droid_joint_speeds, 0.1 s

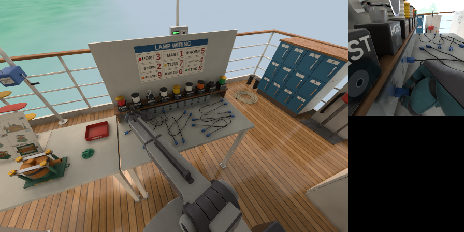R joints -11 77 234 -55 -68 146, 845 -11 47, 64 -15 -76, -22 -98 1, 0, tips 11 37 121, 16 60 122, 7 33 70, -8 28 64, -17 31 57. Torso joints 674. Base. Camera 25 136 836, 64 -31 -71, -44 -90 0

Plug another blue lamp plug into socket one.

[-0.01, 0.00, -0.024, 0.00, -0.01, 0.01, 1.00, 0.000, 0.000, 0.000, 0.000, 0.000, 0.000, 0.000, 0.000, 0.000, 0.000, 0.000, 0.000, 0.000, 0.000, 0.000, 0.000, 0.000, 0.000, 0.00]
